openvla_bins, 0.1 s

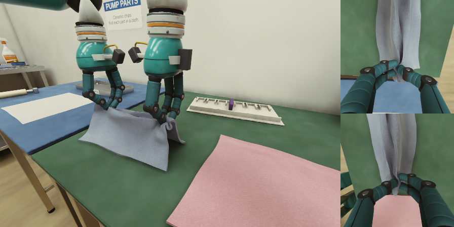R -13 8 291, -4 89 45, 51 -37 78, 0, tips 0 -7 142, 12 10 145, -12 10 146. L -165 -25 370, 4 92 40, -53 36 -77, 0, tips 0 7 143, 12 -7 144, -12 -9 146. Base. Head 23 25. Camera 216, 0 -91 -42

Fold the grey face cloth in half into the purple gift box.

131 115 121 128 127 128 0 128 128 128 128 128 128 128 128 128 130 115 120 128 127 128 0 128 128 128 128 128 128 128 128 128 128 128 128 128 128
